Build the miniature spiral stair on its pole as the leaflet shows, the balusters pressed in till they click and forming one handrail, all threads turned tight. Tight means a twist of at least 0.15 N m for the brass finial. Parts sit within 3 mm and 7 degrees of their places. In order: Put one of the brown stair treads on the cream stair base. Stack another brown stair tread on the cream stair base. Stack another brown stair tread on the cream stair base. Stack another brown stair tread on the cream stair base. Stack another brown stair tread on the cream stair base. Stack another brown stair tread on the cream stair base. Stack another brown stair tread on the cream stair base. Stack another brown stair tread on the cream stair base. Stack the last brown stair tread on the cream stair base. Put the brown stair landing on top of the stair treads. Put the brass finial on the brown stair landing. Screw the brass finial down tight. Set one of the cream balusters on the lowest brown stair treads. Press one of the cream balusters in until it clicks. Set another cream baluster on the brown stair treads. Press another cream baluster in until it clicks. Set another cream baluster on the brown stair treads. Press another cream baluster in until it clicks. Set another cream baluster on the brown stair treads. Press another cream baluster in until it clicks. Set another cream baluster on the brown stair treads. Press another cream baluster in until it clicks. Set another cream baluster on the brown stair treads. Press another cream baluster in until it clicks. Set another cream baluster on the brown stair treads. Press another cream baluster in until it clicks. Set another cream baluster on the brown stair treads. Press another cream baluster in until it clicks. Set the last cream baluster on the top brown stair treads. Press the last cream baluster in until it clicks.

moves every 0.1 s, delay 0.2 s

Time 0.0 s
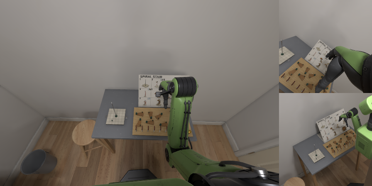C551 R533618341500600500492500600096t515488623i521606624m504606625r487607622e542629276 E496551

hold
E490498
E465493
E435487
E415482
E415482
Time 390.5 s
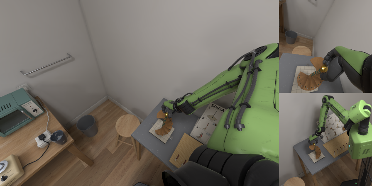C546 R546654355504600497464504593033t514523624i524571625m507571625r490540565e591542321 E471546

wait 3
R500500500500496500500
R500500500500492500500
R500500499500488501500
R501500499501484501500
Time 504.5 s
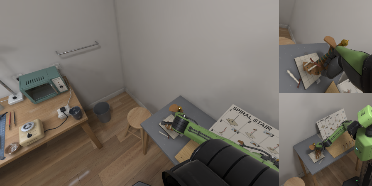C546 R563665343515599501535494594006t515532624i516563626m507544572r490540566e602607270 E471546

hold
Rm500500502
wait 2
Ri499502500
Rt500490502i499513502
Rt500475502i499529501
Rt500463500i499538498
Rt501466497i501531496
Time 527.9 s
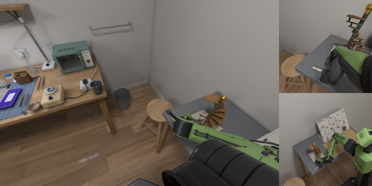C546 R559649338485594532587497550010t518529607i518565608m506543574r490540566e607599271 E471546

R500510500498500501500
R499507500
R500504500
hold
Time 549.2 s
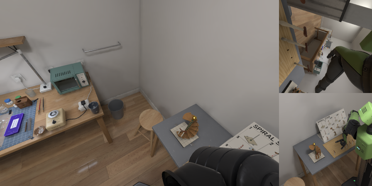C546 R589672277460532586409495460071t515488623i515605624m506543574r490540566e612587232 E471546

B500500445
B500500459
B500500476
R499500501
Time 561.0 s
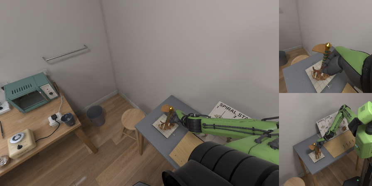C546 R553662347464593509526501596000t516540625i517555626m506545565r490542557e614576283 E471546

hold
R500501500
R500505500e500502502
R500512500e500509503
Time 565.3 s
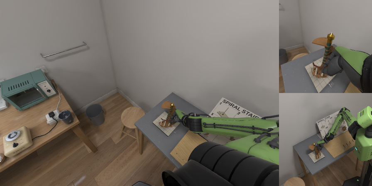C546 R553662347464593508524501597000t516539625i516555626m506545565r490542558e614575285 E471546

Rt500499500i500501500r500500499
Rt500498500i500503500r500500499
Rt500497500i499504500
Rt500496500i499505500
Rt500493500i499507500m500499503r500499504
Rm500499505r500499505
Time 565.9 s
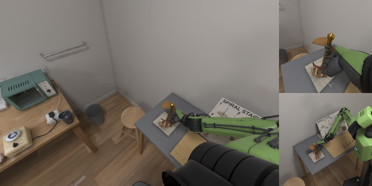C546 R553662347464593508524501597001t515536625i516559626m506545565r490542557e614575285 E471546

Ri500503500m500501504r500499505
Rm500501504r500499505
Rm500500502r500499504
Rm500500502
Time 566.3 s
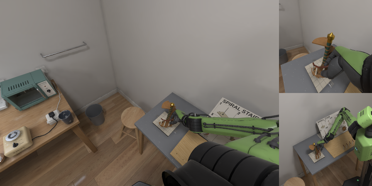C546 R553662347464593508524501597009t515530625i515564626m507545570r490540564e614575285 E471546

Rm500500502r500500502
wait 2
R499499499500498499500t500493500i500507500m500499501
R498498499501496498500t500488500i500512500
R496498498501494496500m500499501e500499501
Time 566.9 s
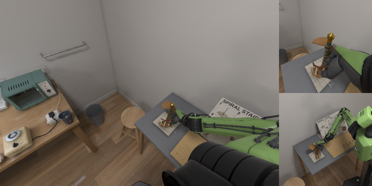C546 R553662347464593508524501597009t515530625i515564626m507545573r490540566e614575285 E471546

R495497497502492494500e500498503
R494497497502491493500
R495496498502491494500
R495497498502491494500
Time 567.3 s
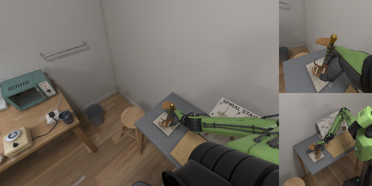C546 R552661346470595506514498599026t515519625i515575626m507543574r490540566e614574285 E471546

R495497497502492494500
R496497497502492494500
R496496498501493495500
R497497499501494496500
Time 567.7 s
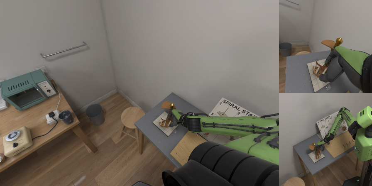C546 R550660345478597506501494600027t515518625i515576626m507543574r490540566e614574286 E471546

R498499499501496497500
hold
hold
hold
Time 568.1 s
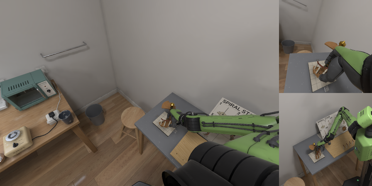C546 R549659345483598506493493599027t515518625i515576626m507543574r490540566e614573286 E471546

hold
R499502500e500501501
R500508500e500507501
R500515500e500514501
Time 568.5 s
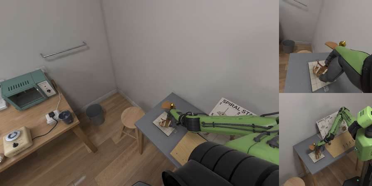C546 R549659345483598506493493599027t515518625i515576626m507543574r490540566e614573287 E471546

R500517500e500517501
R499513500e500512501
Re500505501
hold
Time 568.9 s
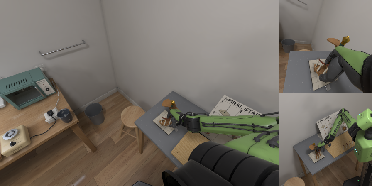C546 R549658345483598506493492599027t515518625i515576626m507543573r490540566e614573287 E471546

Rm499500501
R501501500
Rm499500502
Rm500500502
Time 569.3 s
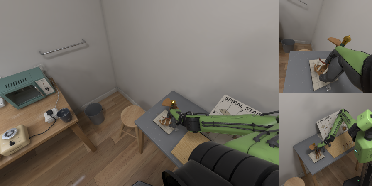C546 R549659345483598506493492599027t515518625i515576626m506543573r490540566e614573287 E471546

hold
hold
R501501499m500501501
R502502499
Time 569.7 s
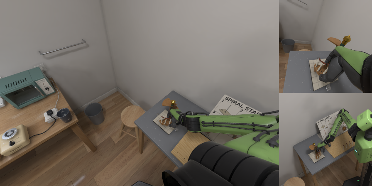C546 R549659345483598506493492599027t515518625i516576626m506543574r490540566e614573288 E471546

R502503499e500503497
R501504499
R501506500500500501500
R501506500m501500502
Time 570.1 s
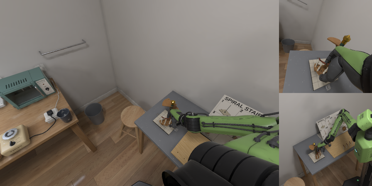C546 R550659345483598507493492599027t515518625i516576626m506544574r490540566e614574287 E471546

R502506500500500501500
hold
hold
Rm500500503
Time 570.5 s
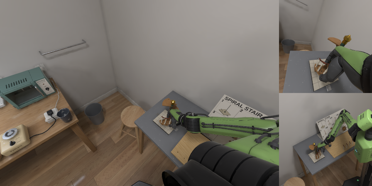C546 R549659345483598508493491599027t515518625i515576626m507544573r490540565e614576285 E471546

R502502500498501500500
R502498500498501499500
R500492500498501498500r499500501
R497484500499502496500
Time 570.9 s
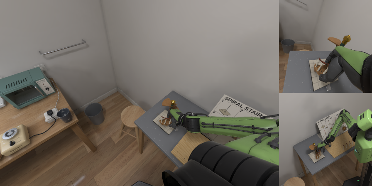C546 R549659345483598507493492599027t515518625i515576626m507543575r490540566e614574287 E471546

R492479499500503496500m499500499
R489477499501503497500
R489483500502501499500m500500498r501500500
R491489501
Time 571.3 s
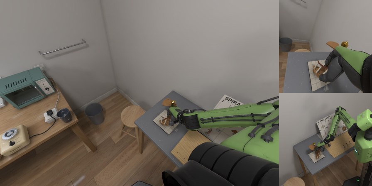C546 R546650345489599508497492600027t515518625i516576626m506544575r489540567e611562298 E471546

R495495500
hold
hold
hold
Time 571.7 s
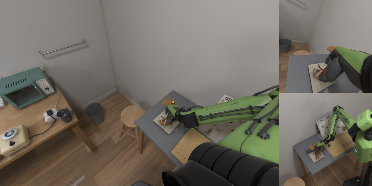C546 R544648345489599509497491600027t515518625i516576626m506544574r490540567e609559301 E471546

R495501499499495501500t500505500i500494500
R489503498497489502500t500513500i500487500
R483504496496482503500t500513500i500487500
R480504494495478504500t500503499i500496499r500500499
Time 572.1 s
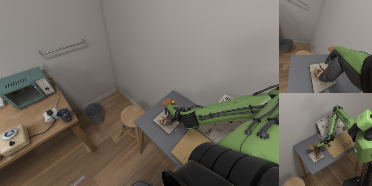C546 R541649344486599505486494599015t515525625i515568626m506544574r490540567e609558303 E471546

R479503491494476505500t500507498i500491498m500500498r500500498
R480502489494475505500t500500499i500497499m499500500r500500499
R482500487494475505500t500505499i501493499m500500499
R484498485493475505500t500504499i501495498m500500497r500500497
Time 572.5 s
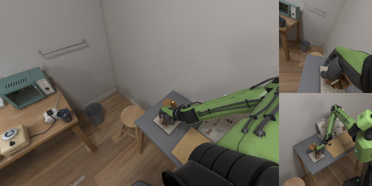C546 R534650340481598492457499590005t515531623i516560625m506544573r490540565e606553307 E471546

R486496483493475506500
R488495482493476506500i500497499m500500497
R491493481492476506500m500500497r500500497
R494491480492476506500t500501500m500500497
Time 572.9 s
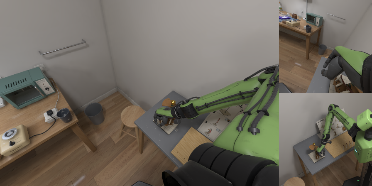C546 R528649333479595476427502569000t515535623i517555623m506544570r490540562e601548312 E471546

R496489480492476507500t500497502i499507502m500500505r500500504
R498487479492477507500t500499501i499504501m500500505
R500485480491478507500t500497501i499506502m500501504
R502485482492480507500m500500502
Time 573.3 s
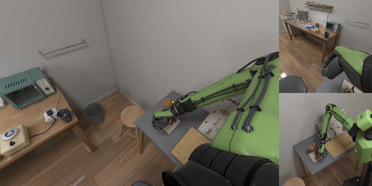C546 R526644323482589458408500539003t515533624i516558624m506544573r490540564e595543318 E471546

R503487487494485505500
R502491492495490504500
R501495495
hold
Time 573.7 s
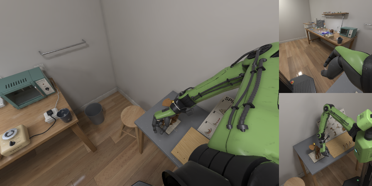C546 R527639317486583447402495518005t515532624i516561625m507544574r490540566e591541321 E471546

hold
hold
B500500499
B500500493
B500500482
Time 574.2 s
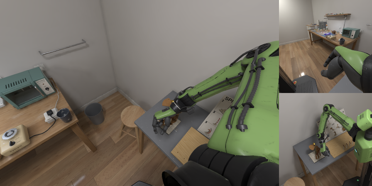C546 R527638317486583446402495517005t515532624i516561625m507543574r490540566e591541321 E471546

B500500469
R501500500 B500500458
B500500447
R501500500 B500500438
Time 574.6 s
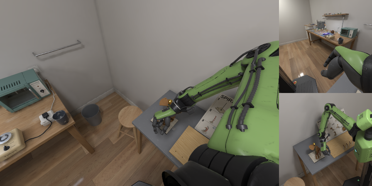C546 R527638317487583446402495517005t515532624i516561625m507543574r490540566e593541320 E471546

B500500430
B500500425
R500500499 B500500422
B500500420
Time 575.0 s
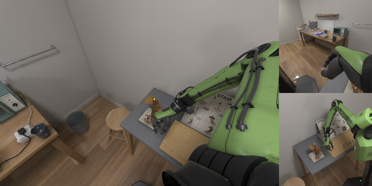C546 R527638317486583446402495517005t515532624i516561625m507543574r490540566e594541319 E471546

B500500421
B500500425
B500500430
B500500437
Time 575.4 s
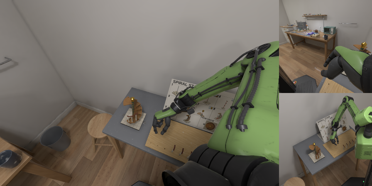C546 R527638317486583446402495517005t515532624i516561625m507543574r490540566e594541319 E471546

B500500445
B500500456
B500500467
B500500480
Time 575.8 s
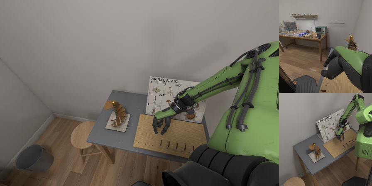C546 R527638317486583446402495517005t515532624i516561625m507543574r490540566e592541320 E471546

hold
hold
hold
R499499500
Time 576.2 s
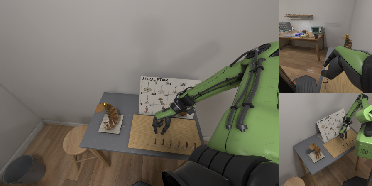C546 R527638317486583446402495517005t515532624i516561625m507543574r490540566e591541321 E471546

hold
hold
hold
R500502500
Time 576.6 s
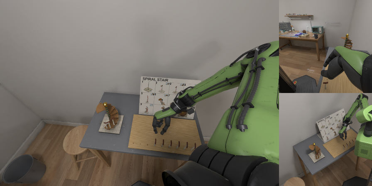C546 R527638317486583446402495517005t515532624i516561625m507543574r490540566e591541321 E471546

R500508500e500508500
R500517500e500516500
R499524500e500522500
R499528500e501525500
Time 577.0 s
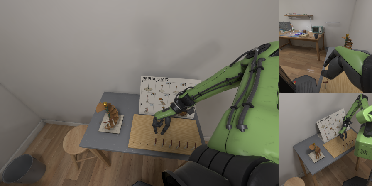C546 R527638317487583446402495517005t515532624i516561625m507543574r490540566e591541321 E471546

R499528501e501524500
R499525501e500523500
R498525501e500523500
R498525501e500523500
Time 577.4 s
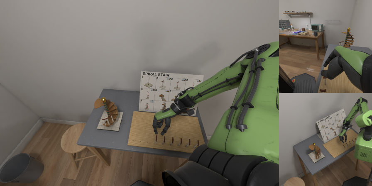C546 R528639317487583446402495517005t515532624i516561625m507543574r490540566e591541321 E471546

R498521501e500522500
R499514501e499517500
R499506501
hold
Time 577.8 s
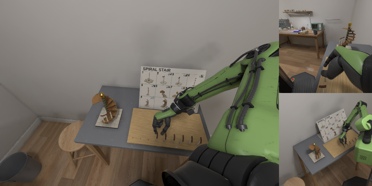C546 R527638317486583446402495517005t515532624i516561625m507543574r490540566e591540321 E471546

hold
hold
hold
R499504499502501499500
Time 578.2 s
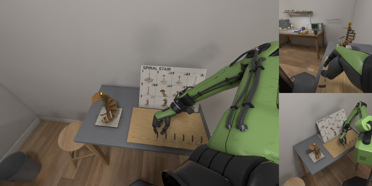C546 R527638317486583446402495517005t515532624i516561625m507543574r490540566e591541321 E471546

R497507499504501498500
R496510498506502497500
R497513498508503496500
R498514499508504496500
